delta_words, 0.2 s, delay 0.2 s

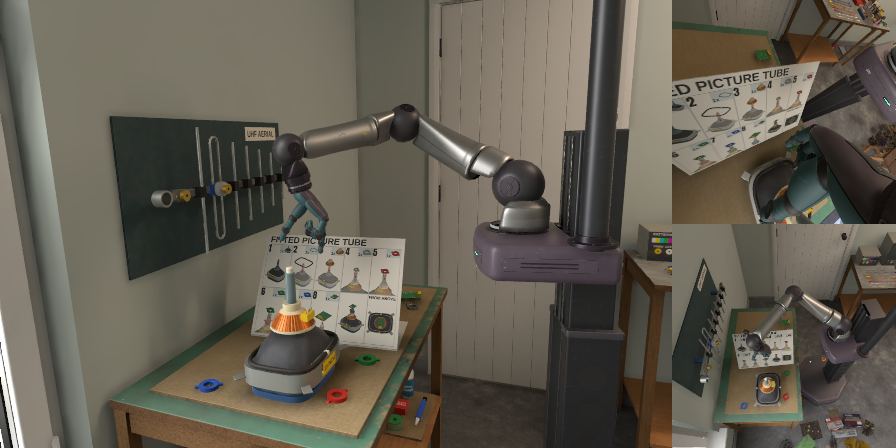R -94 254 1128, -37 92 -8, 89 38 25, 63, tips 15 -6 124, 15 100 125, 6 43 74, -10 40 66, -21 39 60. Base. Camera 552, -1 18 98, 100 3 0

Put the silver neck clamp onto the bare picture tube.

R up 34 away 74 tipaway 8 ccw 19 tipleft 10 close 1t500500500i500500500m500500500r500500499l499500499 B500500500
